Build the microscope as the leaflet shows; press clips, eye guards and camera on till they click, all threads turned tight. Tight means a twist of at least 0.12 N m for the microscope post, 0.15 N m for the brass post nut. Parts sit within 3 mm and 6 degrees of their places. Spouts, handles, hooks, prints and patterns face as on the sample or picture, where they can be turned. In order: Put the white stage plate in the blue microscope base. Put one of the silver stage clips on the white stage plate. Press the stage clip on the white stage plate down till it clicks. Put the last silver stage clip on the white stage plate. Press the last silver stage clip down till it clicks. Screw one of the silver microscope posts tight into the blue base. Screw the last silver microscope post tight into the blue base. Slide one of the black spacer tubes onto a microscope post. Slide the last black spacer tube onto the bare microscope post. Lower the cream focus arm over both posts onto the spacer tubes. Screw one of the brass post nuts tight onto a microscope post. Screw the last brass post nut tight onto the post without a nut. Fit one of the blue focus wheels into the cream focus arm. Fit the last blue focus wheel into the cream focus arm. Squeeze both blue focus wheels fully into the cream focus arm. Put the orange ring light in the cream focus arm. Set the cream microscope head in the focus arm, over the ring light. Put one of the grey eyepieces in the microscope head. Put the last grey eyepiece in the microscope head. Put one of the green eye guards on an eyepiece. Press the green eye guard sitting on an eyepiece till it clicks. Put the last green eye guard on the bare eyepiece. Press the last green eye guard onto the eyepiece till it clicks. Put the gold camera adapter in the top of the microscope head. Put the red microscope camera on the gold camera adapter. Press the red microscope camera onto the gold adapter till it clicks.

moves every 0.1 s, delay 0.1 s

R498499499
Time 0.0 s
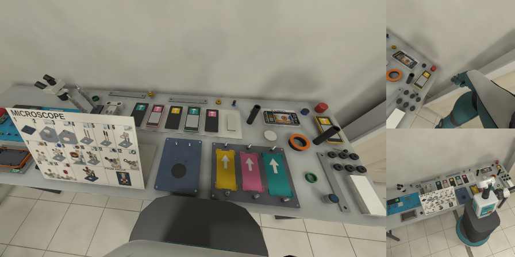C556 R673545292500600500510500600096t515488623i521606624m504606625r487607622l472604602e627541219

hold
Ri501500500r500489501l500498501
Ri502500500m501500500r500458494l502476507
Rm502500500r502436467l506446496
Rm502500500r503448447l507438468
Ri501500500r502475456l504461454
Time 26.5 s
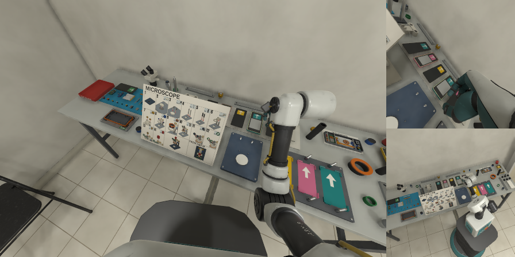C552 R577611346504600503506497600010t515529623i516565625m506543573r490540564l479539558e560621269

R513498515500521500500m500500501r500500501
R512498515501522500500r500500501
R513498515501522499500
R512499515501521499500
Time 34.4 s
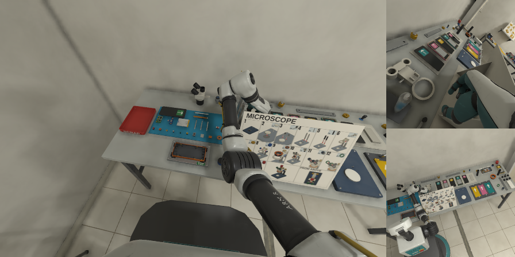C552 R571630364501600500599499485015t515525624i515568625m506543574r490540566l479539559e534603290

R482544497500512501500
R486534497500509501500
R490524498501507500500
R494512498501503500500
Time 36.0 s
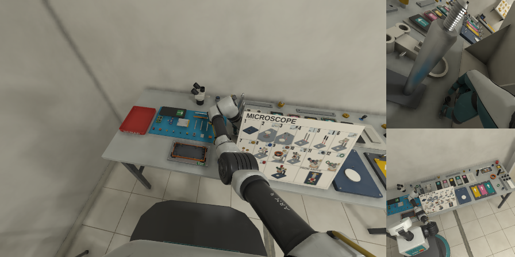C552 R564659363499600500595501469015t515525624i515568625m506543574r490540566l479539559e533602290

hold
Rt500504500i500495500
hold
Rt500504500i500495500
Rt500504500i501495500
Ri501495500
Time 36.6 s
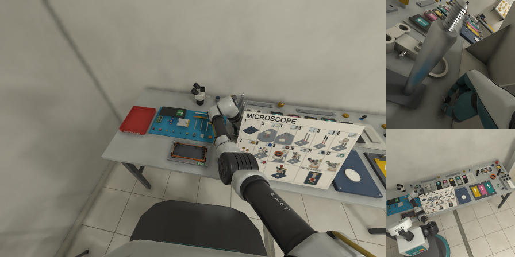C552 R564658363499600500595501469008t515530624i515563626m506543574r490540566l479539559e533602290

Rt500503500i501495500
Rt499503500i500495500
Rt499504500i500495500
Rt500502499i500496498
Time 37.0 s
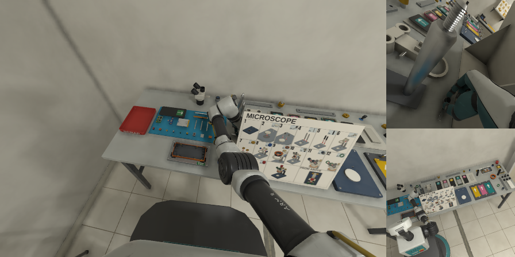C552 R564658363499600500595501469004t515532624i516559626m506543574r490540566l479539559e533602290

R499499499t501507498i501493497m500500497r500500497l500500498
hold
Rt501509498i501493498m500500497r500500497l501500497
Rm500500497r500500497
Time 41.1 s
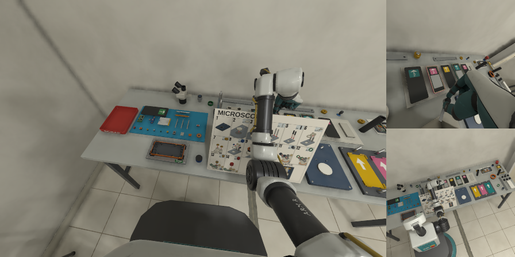C552 R595613364500600500585501553002t516533624i516557626m507545563r490543556l478542551e554608286

B499454494
B499461495
B499469496
B499479497
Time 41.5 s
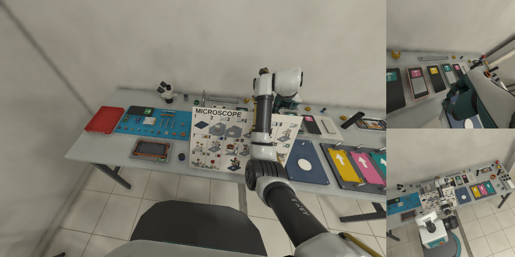C552 R594614364499600500585501553002t516533624i516557626m507545563r490543556l478542551e551608287

B500490498
hold
hold
Rt500508498
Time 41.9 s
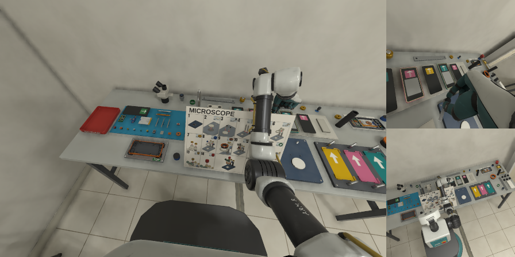C552 R594613364500600500585500553002t516533624i516557626m507545563r490543556l478542551e553607287

hold
hold
hold
hold
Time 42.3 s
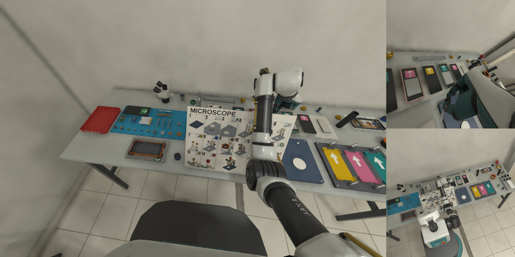C552 R595613364499600500585501553003t515533624i516557626m507545563r490543556l478542551e554608286

hold
hold
hold
R505492492500494500500
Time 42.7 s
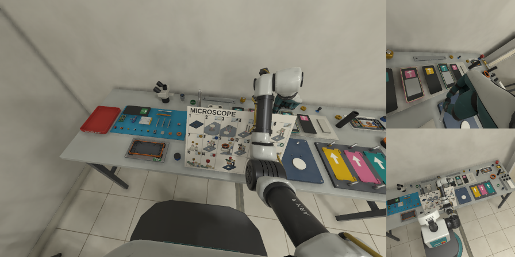C552 R595613364500600500585500553003t515533624i516557626m507545563r490543556l478542551e554608286

R511485484500489500500
R517477476500483500500
R518476473500481500500
R520475471500479500500
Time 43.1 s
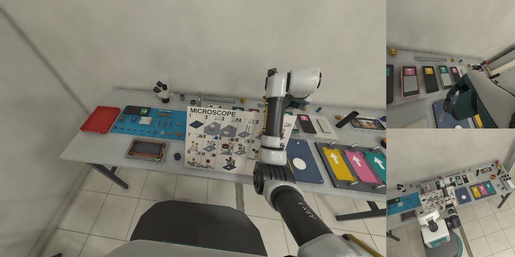C552 R600607357500600500574500568003t515533624i516557626m507545563r490543556l478542551e564609282

R520479471500478500500
R520495471500479500500
R520514472500480500500
R518535474500482500500
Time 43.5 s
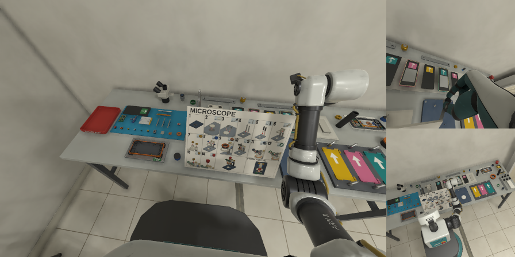C552 R608605346500600500552500585003t515533624i516557626m507545563r490543556l478542551e584611268

R516546477500484500500
R515553479500486500500
R515554480501486500500
R515553480501486500500
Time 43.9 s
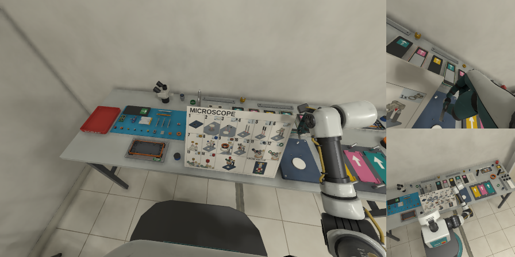C552 R615624338501600499534500594003t515533624i516557626m507545563r490543556l478542551e600611243

R514552481501487500500
R512547484501490500500
R509542489501493500500
R504533494500496500500
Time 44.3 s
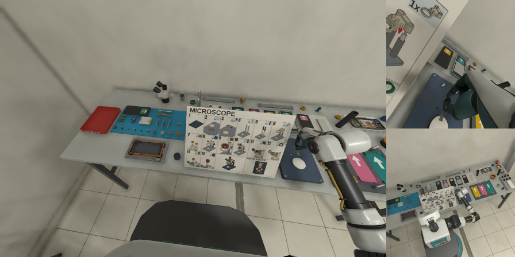C552 R620643332501600500520499598003t515533624i516557626m507545563r490543556l478542551e605608230

R501525497500498500500
R499513499
hold
hold
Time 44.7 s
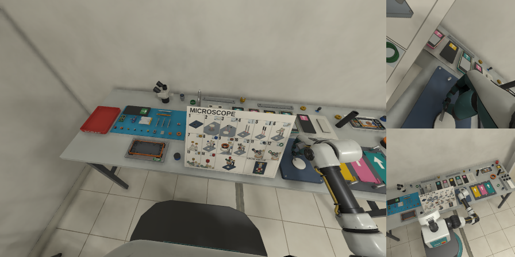C552 R620650331501600500518500598003t515533624i516557626m507545563r490543556l478542551e602610228

hold
R500499500501499500500
R500500501502498500500
R500501501502498500500
R499502501
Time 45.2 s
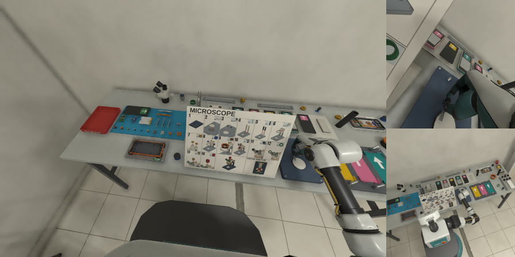C552 R621651332500600502516498599003t515533624i516557626m507545563r490543556l478542551e603610228

R499502500
R499502500
R499502500
R499503500
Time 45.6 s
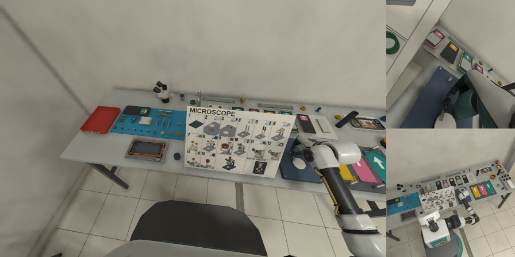C552 R621652332500600502516497599003t515533624i516557626m507545563r490543556l478542551e602610228

R499503499
R499498499
hold
hold
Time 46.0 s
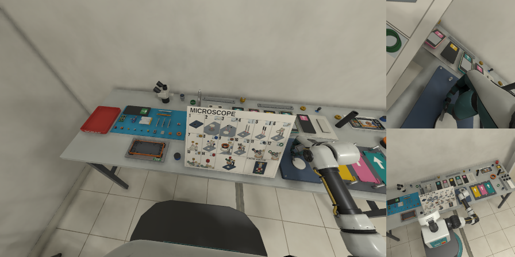C552 R621652332501600503516497599003t515533624i516557626m507545563r490543556l478542551e602610228

hold
hold
hold
R499496500
R499494500
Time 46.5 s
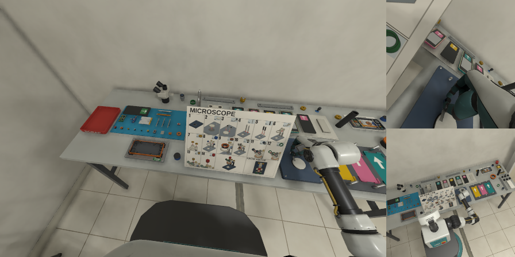C552 R621652332500600502516497599003t515533624i516557626m507545563r490543556l478542551e602610228

hold
hold
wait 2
R499498499500500501500
hold
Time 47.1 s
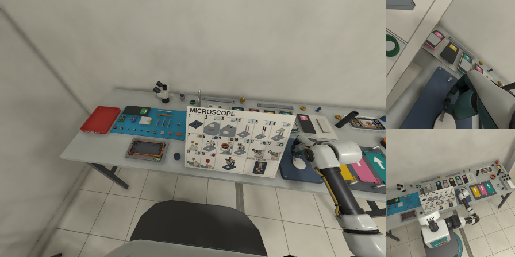C552 R621651332500600503516497599003t515533624i516557626m507545563r490543556l478542551e603610228

R499499499501500501500
R499500500
R499501500
R499502500
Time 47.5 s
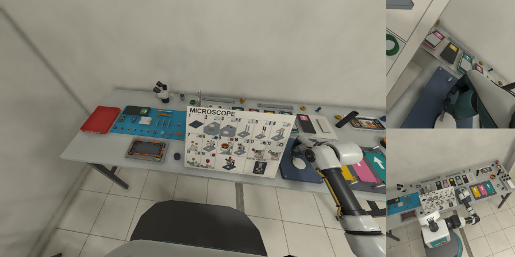C552 R621651332499600503516497599003t515533624i516557626m507545563r490543556l478542551e603609227

R499502500
R499502500
R499503500
R499498500
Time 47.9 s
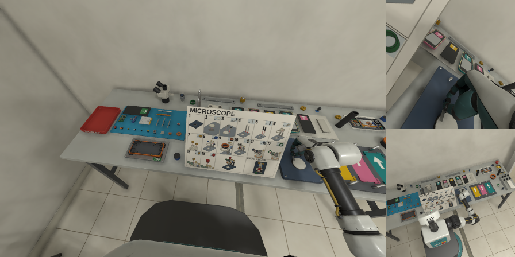C552 R621652332499600504516497599003t515533624i516557626m507545563r490543556l478542551e603610228

hold
hold
hold
hold
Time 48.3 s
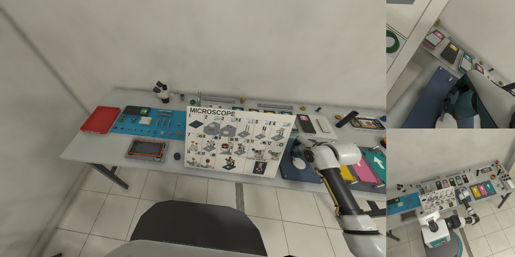C552 R620652332499600503516497599003t515533624i516557626m507545563r490543556l478542551e603610228

hold
R499496499
R499494499
hold
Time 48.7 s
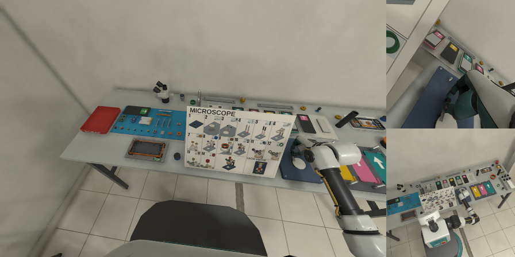C552 R620652332499600503516497599003t515533624i516557626m507545563r490543556l478542551e603609227

hold
R499498500
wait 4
R499498500500501501500
R499499500
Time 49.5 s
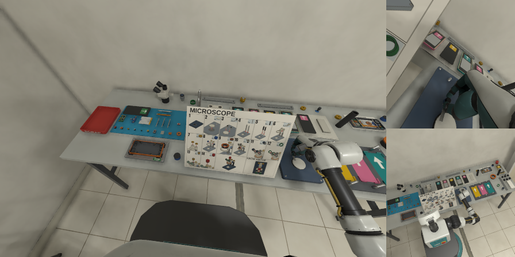C552 R620651332499600503516497599003t515533624i516557626m507545563r490543556l478542551e603609227

hold
R499501500
R499501500
R499502500
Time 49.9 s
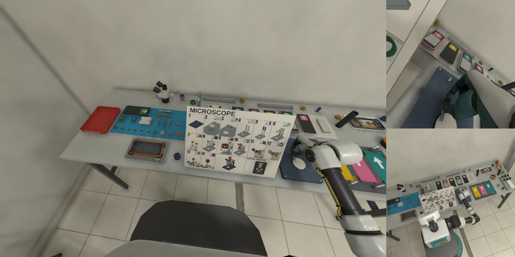C552 R620652332498600503517497599003t515533624i516557626m507545563r490543556l478542551e603610228

R499502499
R499502499
R499503499
R500498500
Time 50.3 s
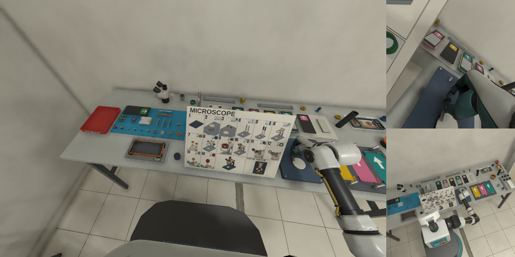C552 R620652332498600504517497599003t515533624i516557626m507545563r490543556l478542551e603610228

hold
R500498500
hold
hold
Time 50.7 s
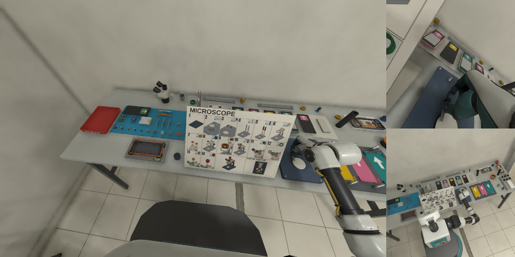C552 R621652332498600503517497599003t515533624i516557626m507545563r490543556l478542551e603610228

hold
R499496499
R499494499
hold
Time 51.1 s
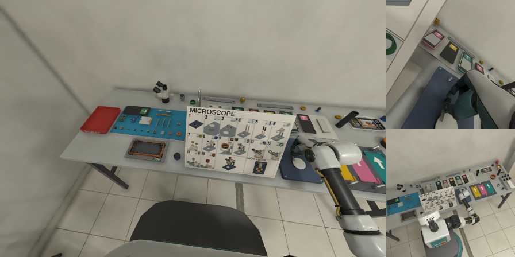C552 R621651332498600503517497599003t515533624i516557626m507545563r490543556l478542551e603609227

hold
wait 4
R499498501
hold
hold
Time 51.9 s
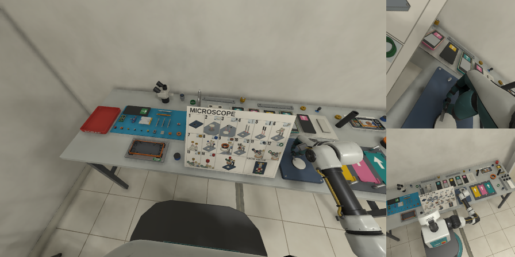C552 R621651332498600503517497599003t515533624i516557626m507545563r490543556l478542551e603609228

hold
hold
R499499497
R499499495
R499499495500500501500
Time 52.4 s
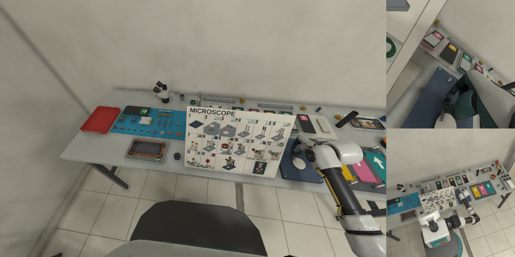C552 R621651331498600503517497599003t515533624i516557626m507545563r490543556l478542551e604609227

R499500497
R499501499
R499502500
R499502500
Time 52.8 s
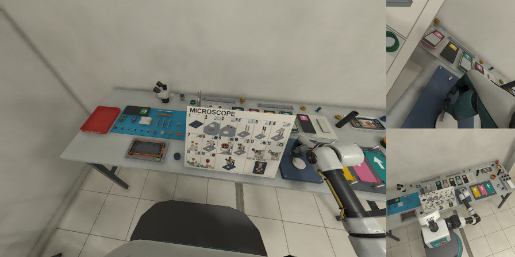C552 R620652331497600503517497599003t515533624i516557626m507545563r490543556l478542551e604608226

R499502500
R499503499
R499498500
hold
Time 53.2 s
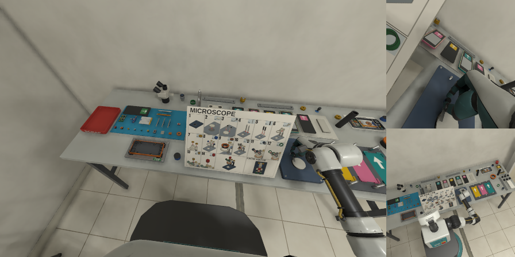C552 R621652331497600504517497599003t515533624i516557626m507545563r490543556l478542551e604609227

hold
hold
hold
hold
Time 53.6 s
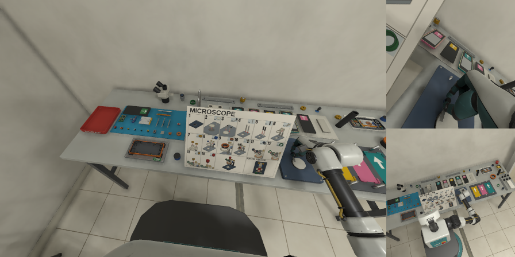C552 R620652331497600503517497599003t515533624i516557626m507545563r490543556l478542551e604609226

R499496499
R499494499
hold
hold
hold
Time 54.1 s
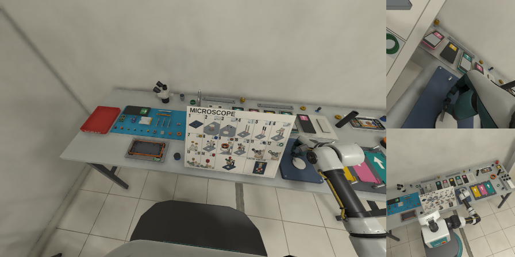C552 R620651331497600503517497599003t515533624i516557626m507545563r490543556l478542551e605608226

hold
R500498501499500500500
R501498501
R501499501
R500500500
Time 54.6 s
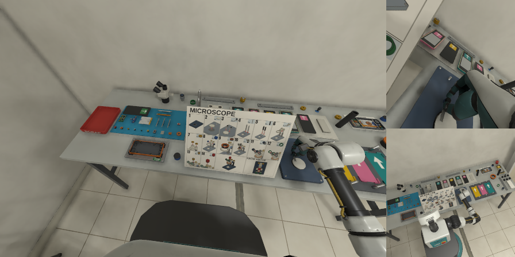C552 R621651331497600502517498599003t515533624i516557626m507545563r490543556l478542551e604608227

R499501500t502508498
R499502500
R499502500
R499502500
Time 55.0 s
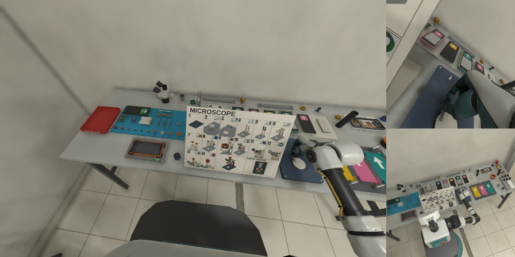C552 R621652331497600502517498599003t516533624i516557626m507545563r490543556l478542551e604609227

R499502499
R499502499
R499502499
R499502500
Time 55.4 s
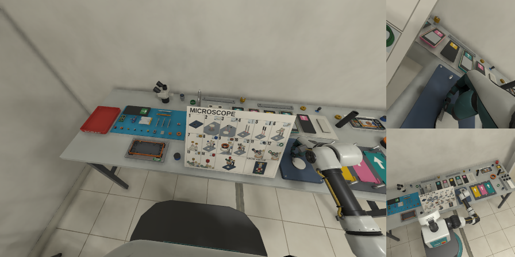C552 R621654331497600502517498599003t516533624i516557626m507545563r490543556l478542551e603609227

R499501500
R499498499
hold
hold
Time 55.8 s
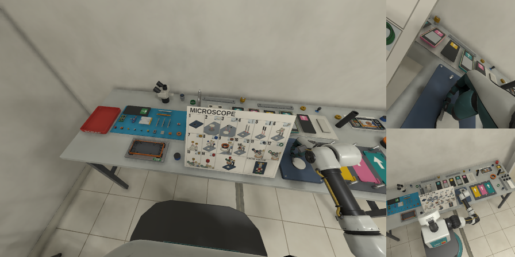C552 R621654331497600502517498599003t516533624i516557626m507545563r490543556l478542551e603610227

hold
hold
hold
Rt500506498
Rt500503499i501497499
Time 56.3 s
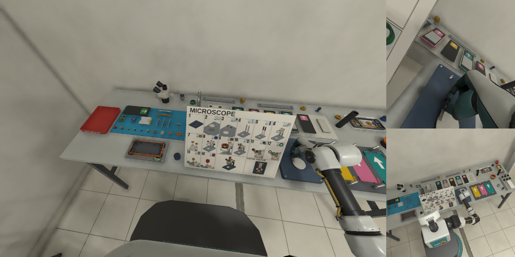C552 R621654331497600502517498599002t516533624i516557626m507545563r490543556l478542551e603610227

R499498500t500499500i500501500
Rt500497500i499503500
Rt500496500i499504500
hold
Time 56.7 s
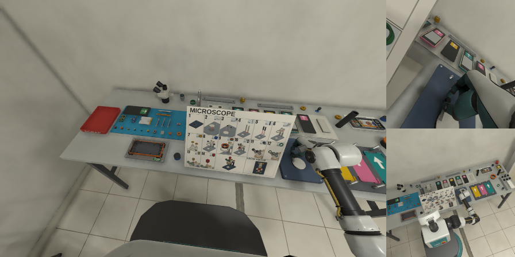C552 R621654331497600502517498599006t516531624i516559626m507545563r490543556l478542551e603610227

Rt500501500i500504500m500500502r500499502l500499501
Rt500501500i500502500m500498504r500498504l501498503
Rm500499507r500496505l501498505
R499497500m500500504r500498506l501498504
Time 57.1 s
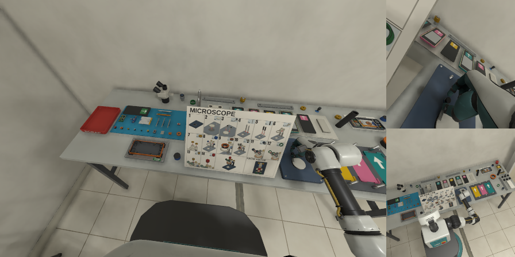C552 R621654331497600502517498599008t516531624i515563626m507544566r490542558l478540553e603610227

R499495500t499500500m500500503r500500504l500500502
R499491500m500500502r500500502l500500502
R499489500r500500502l500500502
R499491499m499500502r500500502
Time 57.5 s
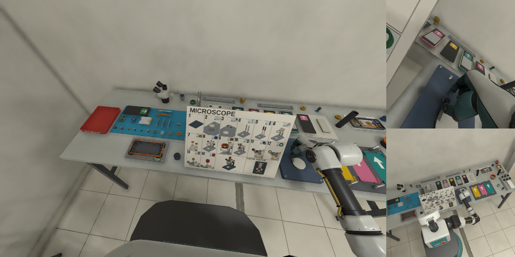C552 R621652331497600502517498599008t515530624i515563626m507543570r490540563l478539557e604608227

R499495499m499500502r500500502l500500502
Rm500500502r500500502
Rm500500502
Rm500500502l501500501
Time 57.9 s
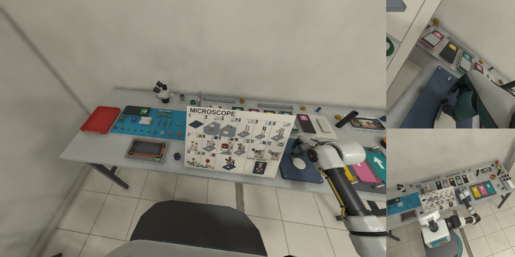C552 R621651331497600502517498599008t515530624i515563626m506543573r490540566l478539559e605608227

R499498500500499500500t500504500i500494499
R499498500500493499500
R499498500500487499500t500504500i500494500
R499498499500482499500t500504500i500496500
R500499499500480499500t500504500i501496500
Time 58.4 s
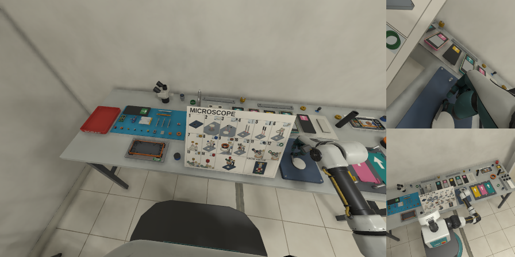C552 R621651331498600502503498600000t515535624i516557626m506543574r490540566l479539560e607606227

R500498499500479499500t500504500i501495500
R499498500500478499500t500504500i501496500
R499498500500478499500t500504500i500496500
R499499499500478500500t500504500
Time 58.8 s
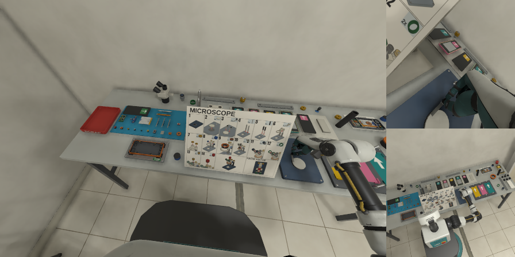C552 R621651331499600501478498597000t515539624i517553626m506543574r490540566l479539560e609603229

R499498499500478500500t500501499
R499498499500478499500t500503499i501495499m500500499r500500498l500500499
R499498499500479499500t500503499m500500498l500500498
R499498499500479499500m500500497r500500497
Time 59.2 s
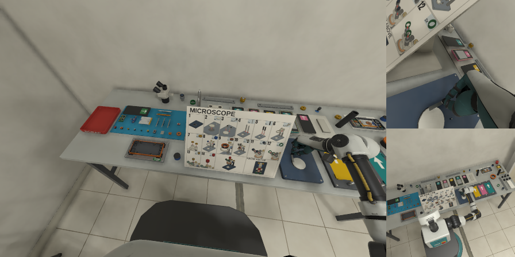C552 R621651331499600501448499585000t515539624i517550625m506543573r490540565l479539559e610601236

R499498499500480499500r500501498l500500498
R499498499500482499500i500498499
R499499499499487499500
R498499499499491500500i500499500m500500501r500500501l500500501
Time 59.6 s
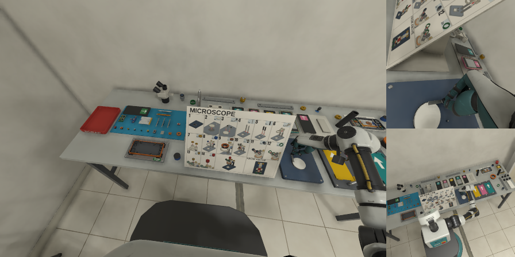C552 R621651331500600501430499572000t515539625i517550625m506543571r490541563l479539557e608602241

R499500499t500504499i500501500
R499500499m500500502r500500502l500500502
R499502499t500505499i500499500
Rt500504499i500501500
